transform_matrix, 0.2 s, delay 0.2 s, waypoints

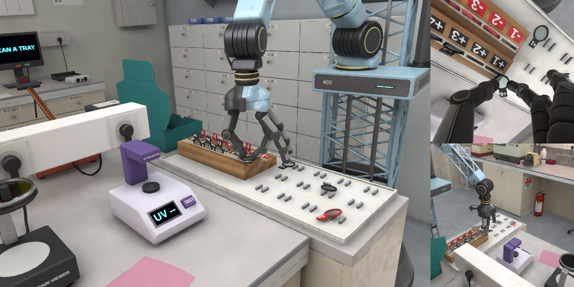R 748 -17 95, 1 1 -100, -40 92 1, 14, tips 0 -18 176, 30 98 174, 0 19 178, -30 98 174. Camera 1427 468 430, -70 -62 -35, -65 76 -5
matrix: -0.915 -0.403 0.007 0.748 -0.403 0.915 0.013 -0.017 -0.011 0.009 -1.000 0.095; gripper: 0.014; thumb: 0.000 -0.018 0.176; index: 0.030 0.098 0.174; middle: 0.000 0.019 0.178; ring: -0.030 0.098 0.174

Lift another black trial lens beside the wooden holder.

matrix: -0.933 -0.361 0.005 0.749 -0.361 0.933 0.003 -0.034 -0.005 0.001 -1.000 0.092; gripper: 0.000; thumb: 0.000 -0.014 0.174; index: 0.030 0.098 0.175; middle: 0.000 0.013 0.175
